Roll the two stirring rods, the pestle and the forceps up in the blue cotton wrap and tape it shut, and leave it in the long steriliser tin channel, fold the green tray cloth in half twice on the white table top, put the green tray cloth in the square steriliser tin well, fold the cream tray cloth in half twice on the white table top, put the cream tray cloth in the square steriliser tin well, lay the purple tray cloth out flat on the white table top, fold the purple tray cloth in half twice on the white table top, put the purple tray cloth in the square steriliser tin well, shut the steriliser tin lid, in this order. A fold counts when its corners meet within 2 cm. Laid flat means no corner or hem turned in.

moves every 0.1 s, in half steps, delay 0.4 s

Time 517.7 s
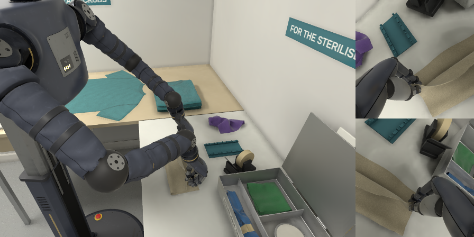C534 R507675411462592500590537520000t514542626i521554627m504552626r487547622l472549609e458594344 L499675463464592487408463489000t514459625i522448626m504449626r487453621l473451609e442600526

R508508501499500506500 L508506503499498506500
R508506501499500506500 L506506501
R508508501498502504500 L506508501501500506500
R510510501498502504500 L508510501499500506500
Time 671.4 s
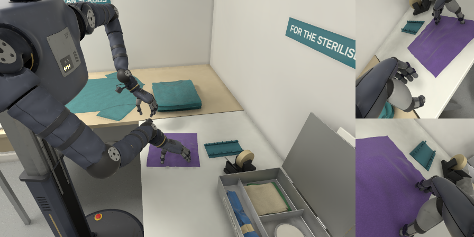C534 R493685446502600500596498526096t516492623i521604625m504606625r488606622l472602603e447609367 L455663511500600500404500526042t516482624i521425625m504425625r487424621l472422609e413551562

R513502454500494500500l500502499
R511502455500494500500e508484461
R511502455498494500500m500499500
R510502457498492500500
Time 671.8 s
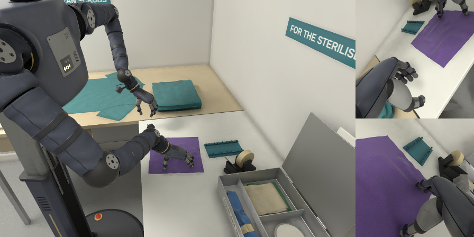C534 R496685437501600500595499530096t516492623i521604625m504607625r488606622l472603603e448607358 L455663511500600500404500526042t516482624i521425625m504425625r487424621l472422609e413551562

R509502455500492500500
R507502455500492502500
R507502455500492502500
R507502455500492500500
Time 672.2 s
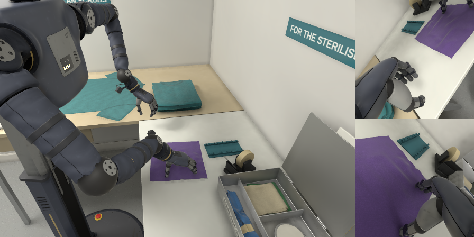C534 R498685428501600500594499535096t516492623i521604625m504607625r488606622l472604602e450604350 L455663511500600500404500526042t516482624i521425625m504425625r487424621l472422609e413551562

R506502461500494500500m500499501
R505502467500496500500
R504502479500496500500
R501502492
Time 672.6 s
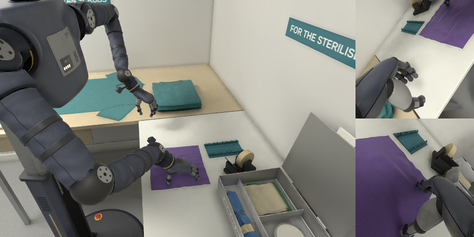C534 R500685418501600500591499541096t516492623i521604625m504607625r488606622l472604602e450601342 L455663511500600500404500526042t516482624i521425625m504425625r487424621l472422609e413551562

hold
Rm500498500
hold
hold
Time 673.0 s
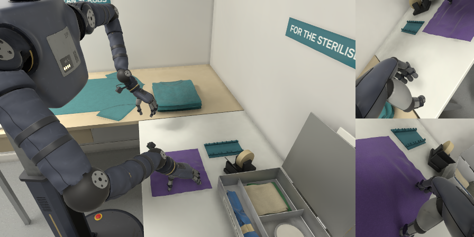C534 R501685413501600500590499544096t516492623i521604625m504607626r488606622l472604602e449599336 L455663511500600500404500526042t516482624i521425625m504425625r487424621l472422609e413551562

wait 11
Rm499500500
hold
hold
hold
Rm500499500
hold
hold
hold
Rm501500501
hold
hold
hold
Rm500499500
hold
hold
hold
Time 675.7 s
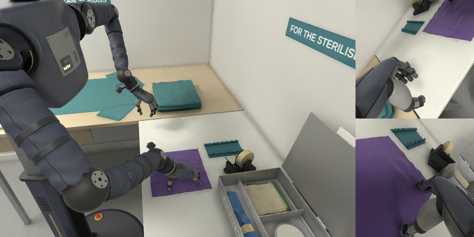C534 R501685412502600500590499544096t515492623i521604625m504606626r488606622l472604602e449599336 L455663511500600500404500526042t516482624i521425625m504425625r487424621l472422609e413551562

Rm500499500
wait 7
R500494500t500513502i500491501m500491500r500492500l500494503 L503502488500498500500t499503500i500496500m500496500r500496500l500496500
R500488500t500516501i500488501m500488500r500488500l500491505e510490495 L504504476500496500500
R500482500i500488500m500488500r500489500 L505504469500494500500
R500480500t500510499i500490499m500488500r500489500l500494503 L505506469500492500500
R500480500t499507500i500490500m500488500r500489500l501492503 L505506467500492500500t500501500
R498480500t499506500i500489500m500488500r500489500l501490502 L502506466500494500500
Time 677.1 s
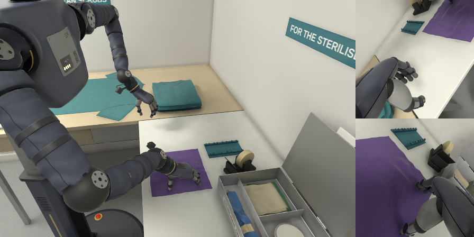C534 R501684412501600500590499544088t515498625i521599626m504601625r488602622l472601604e449599336 L455664509500600500403500525045t515483624i521423625m504423625r487422621l472420609e413552562

R494482499t500504500i500495500m500495500r500495500l500489501 L504506463500494500500
R488486497500502502500i500496500m500495500r500495500l500495500 L506508461500494500500
R479490492500504502500t500504500i500499500m500499500l500497500 L506508457500494500500
R471494491500504502500t499500500m500498500l500499500 L505508453500494500500e514546482
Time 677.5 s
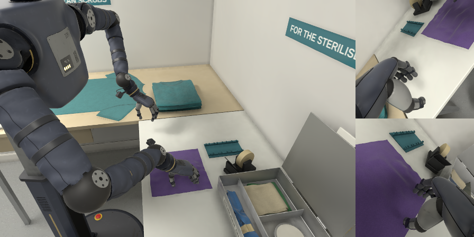C534 R501680412501600500590499544059t515511624i521585625m504586625r488587622l472591609e450597334 L456665502499600500402499520049t515485624i521421625m504421625r487420621l472418609e413559561

R465496490498504500500t500503500i500498500 L505508451500494500500
R465496490498504500500t500498500i500499500 L507510451500494502500
R465496490500504502500 L505510451500494502500
R465498490t500498500 L505508451500494500500
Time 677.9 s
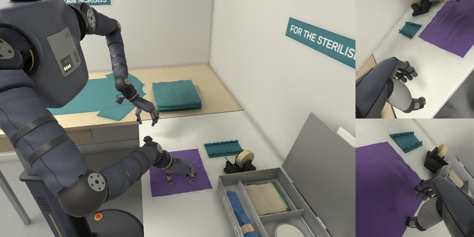C534 R497677411500600500591500542050t515516624i521580625m504580625r488581622l473583609e449596331 L457667493499600500401499515050t515486624i521421625m504421625r487420621l472418609e414567558

R465496490498504502500e489498487 L507508451500494500500
R465496490498504502500 L507510451500494502500
R467498489500504502500 L507510451500494502500
R467498489500504502500 L505510451500494500500
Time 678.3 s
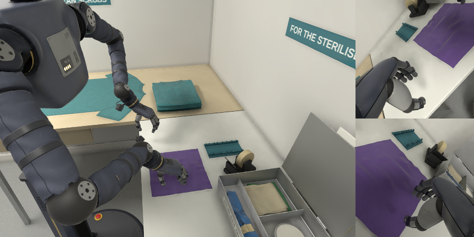C534 R489676409499600500592501540050t515515624i521579625m504580625r488581622l473582609e445597328 L458669482498600500401498511050t515486624i521421625m504421625r487420621l472418609e416578553

R467496489498504502500 L505508451500494500500
R465496490498504502500 L505508451500494502500
R465496490 L507510451500494502500e514542458
R467496489500504502500 L507508453500494500500e514540458
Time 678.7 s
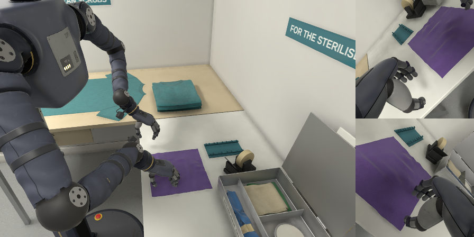C534 R481675407498600499593502537050t515514624i521579625m504580625r488581622l473582609e441598324 L460671471497600500400497506050t515486624i521421625m504421625r487420621l472418609e418589546

R473498491 L504506461500494500500e510532465
R479498496500502500500 L503506470e505522471
L502504484500498500500
R496500500 L500500496
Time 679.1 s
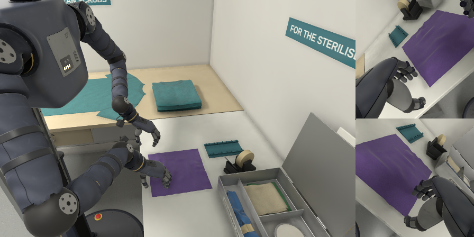C534 R474674404497600499594503534050t515514624i521579625m504580625r488581622l473582609e437598322 L461673460496600500400496501050t515486624i521421625m504421625r487420621l472418609e420599538

R500500500
hold
hold
hold
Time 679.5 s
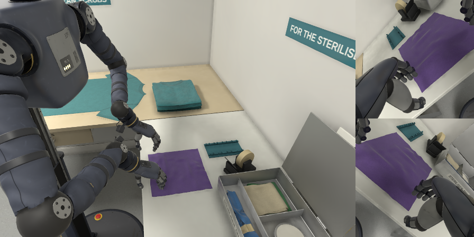C534 R470674403497600499594503533050t515514624i521579625m504580625r488581622l473582609e435599320 L461674455496600500400496499050t515486624i521421625m504421625r487420621l472418609e421604532

hold
L498502502
hold
hold
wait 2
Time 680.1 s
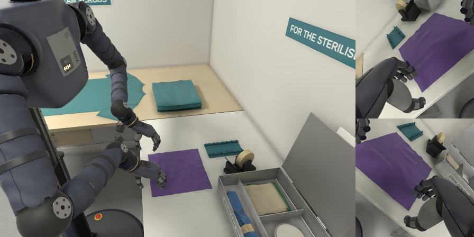C534 R470674403497600499594503533050t515514624i521579625m504580625r488581622l473582609e435599320 L461674455496600500400496499050t515486624i521421625m504421625r487420621l472418609e421604532

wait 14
R500510500 L500508500
R500520502 L502518500
R500522502 L502524500
R500522502 L500524500
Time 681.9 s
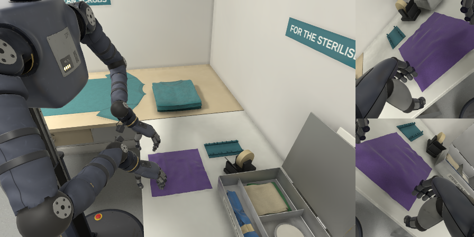C534 R470674403497600499594503533050t515514624i521579625m504580625r488581622l473582609e435599320 L461674455496600500400496499050t515486624i521421625m504421625r487420621l472418609e421604532

R500524504e505506512 L500524500
R500524504 L500524498
R502522502 L502522500
R500520502 L502518500
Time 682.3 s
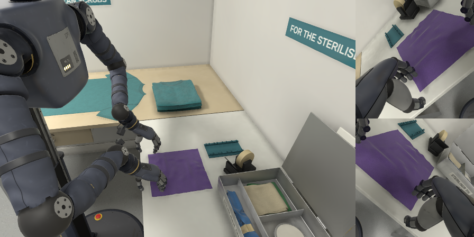C534 R470678404497600499594503533050t515514624i521579625m504580625r488581622l473582609e434600321 L462678455496600500400496499050t515486624i521421625m504421625r487420621l472418609e421605531

L500510500
R500502500
hold
hold
